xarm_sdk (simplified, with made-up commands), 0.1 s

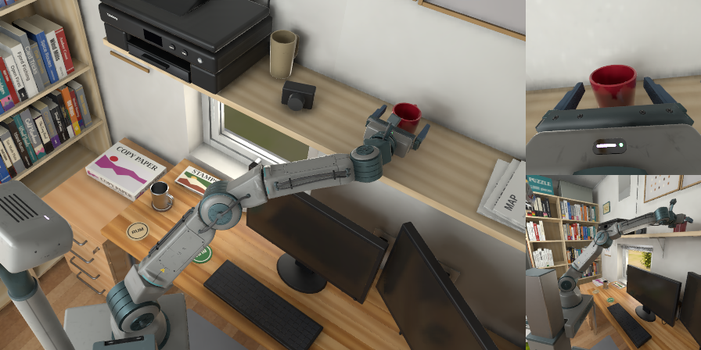R 268 -736 1543, 70 -71 -7, -71 -70 -1, 110. Camera -602 -163 2346, 66 -16 -73, -18 -98 5
arm.set_servo_cartesian([267.7, -736.4, 1542.7, -171.4, -85.8, -54.1])
arm.set_gripper_position(850)

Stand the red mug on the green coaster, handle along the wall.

arm.set_servo_cartesian([273.1, -741.7, 1542.7, -171.4, -86.0, -54.1])
